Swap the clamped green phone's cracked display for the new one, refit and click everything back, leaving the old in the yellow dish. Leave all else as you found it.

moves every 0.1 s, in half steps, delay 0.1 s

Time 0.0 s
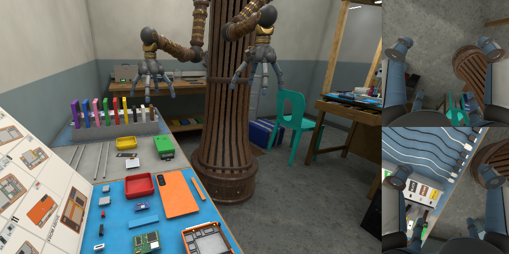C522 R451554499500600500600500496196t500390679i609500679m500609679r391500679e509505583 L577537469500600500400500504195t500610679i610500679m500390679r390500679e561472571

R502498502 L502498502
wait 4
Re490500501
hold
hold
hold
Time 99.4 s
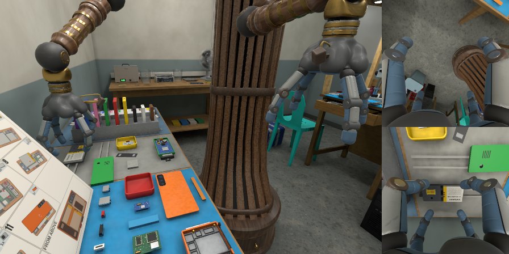C522 R399576397500600500456500410109t500435679i563500679m500563679r437500679e419448483 L578537360500600500400500503195t500610679i610500679m500390679r390500679e560472463

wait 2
R503506504
R503518504
R502530502
R502536502e515520474
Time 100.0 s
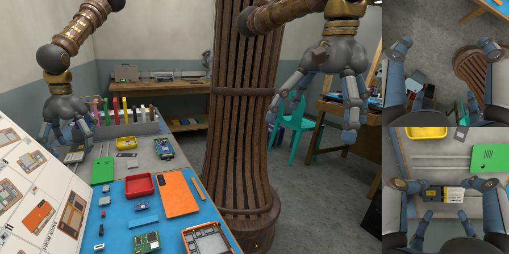C522 R399578398500600500456500410109t500436679i565500679m500564679r435500679e419449482 L578537360500600500400500503195t500610679i610500679m500390679r390500679e560472463

R502530502500500500500
R503520504
hold
R502500502
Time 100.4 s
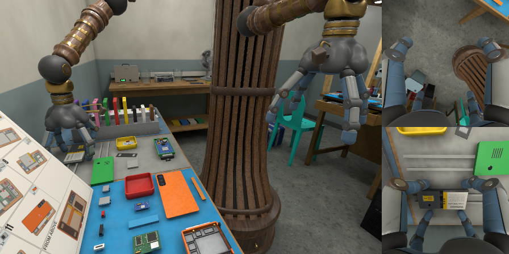C522 R399585397500600500456501410109t500436679i565500679m500564679r435500679e422452479 L578537360500600500400500503195t500610679i610500679m500390679r390500679e560472463

hold
hold
Rt500503500i497500500m500497500r503500500
Rt500508500i492500500m500492500r508500500
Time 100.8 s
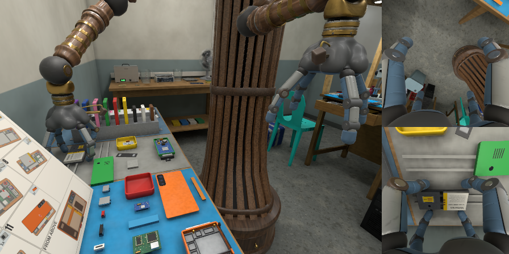C522 R399586398500600500456500410109t500436679i565500679m500564679r435500679e422453479 L578537360500600500400500503195t500610679i610500679m500390679r390500679e560472463

Rt500512500i488500500m500488500r512500500
Rt500512500i488500500m500488500r512500500
Rt500512500i488500500m500488500r512500500
Rt500501500i497500500m500497500r501500500
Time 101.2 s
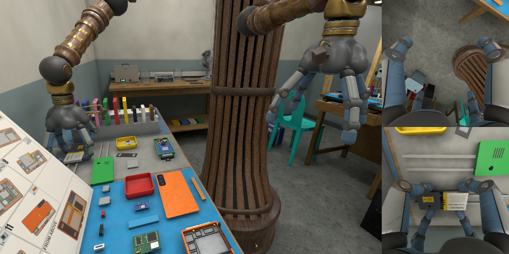C522 R399585397500600500456500410088t500447679i555500679m500554679r445500679e422453479 L578537360500600500400500503195t500610679i610500679m500390679r390500679e560472463

Rt500503498i495500498m500494498r506500498
Rt500507497i490501497m500488496r512499496
Rt500511497i486501496m500485496r517499496
Rm501486496r515499496
hold
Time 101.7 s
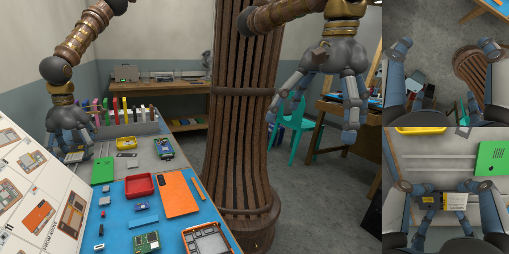C522 R399586397500600500456500410083t500449678i552499678m499552678r447501678e422453479 L578537360500600500400500503195t500610679i610500679m500390679r390500679e560472463

Ri488502497r514497497
Rm502487497
R502494502
R502492502
R500488502i488503497r514495496
R500480502
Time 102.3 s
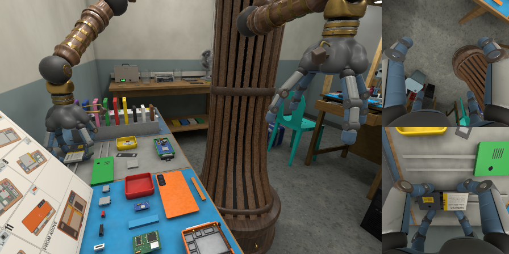C522 R399585397500600500456500410083t500449678i552499678m499552678r447501679e422452479 L578537360500600500400500503195t500610679i610500679m500390679r390500679e560472463

R503466504
R510454503
R535450507i488504497m503488497r514495496
R566458513e487482526
